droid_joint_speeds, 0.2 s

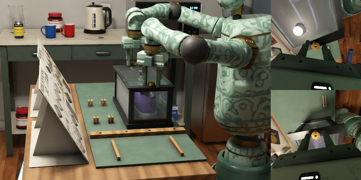R joints 118 18 -101 83 -106 105 98, 534 -67 195, 0 -1 -100, -93 -38 0, 44. L joints 119 59 -97 122 -114 113 -80, 417 251 193, 0 -1 -100, -96 27 0, 44. Torso joints 269. Base. Camera 260 1851 647, 13 -95 -29, -99 -14 3

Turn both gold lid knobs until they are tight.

[0.10, -0.01, 0.01, -0.04, 0.04, 0.09, -0.07, 0.60, 0.13, -0.01, 0.03, -0.04, 0.06, 0.13, -0.09, 0.60, 0.000, 0.000, 0.000, 0.00]
